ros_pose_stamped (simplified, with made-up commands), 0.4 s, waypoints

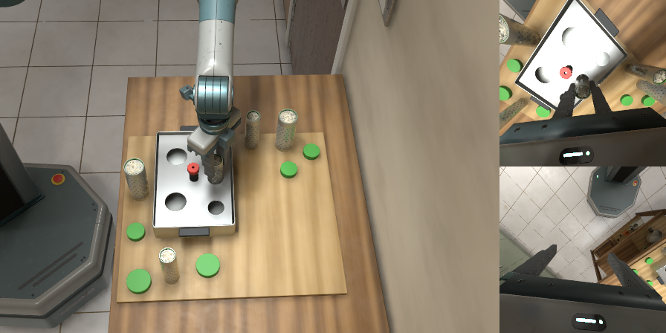R 441 -280 321, 0 0 -100, 0 100 0, 128. L 578 391 116, 1 0 -100, -18 98 0, 35. Base. Camera 1124 -74 1252, -37 39 -85, 68 73 4
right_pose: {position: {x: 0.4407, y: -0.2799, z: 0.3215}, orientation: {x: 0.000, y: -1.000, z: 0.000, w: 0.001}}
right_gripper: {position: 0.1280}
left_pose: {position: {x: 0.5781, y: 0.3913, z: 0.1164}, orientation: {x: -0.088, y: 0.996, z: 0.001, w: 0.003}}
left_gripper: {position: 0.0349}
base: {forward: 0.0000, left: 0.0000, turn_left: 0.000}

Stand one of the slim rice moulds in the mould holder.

right_pose: {position: {x: 0.4405, y: -0.2802, z: 0.3214}, orientation: {x: 0.000, y: -1.000, z: 0.000, w: 0.001}}
left_pose: {position: {x: 0.5781, y: 0.3912, z: 0.1152}, orientation: {x: -0.088, y: 0.996, z: 0.001, w: 0.003}}
left_gripper: {position: 0.0498}
base: {forward: 0.0001, left: 0.0001, turn_left: 0.001}
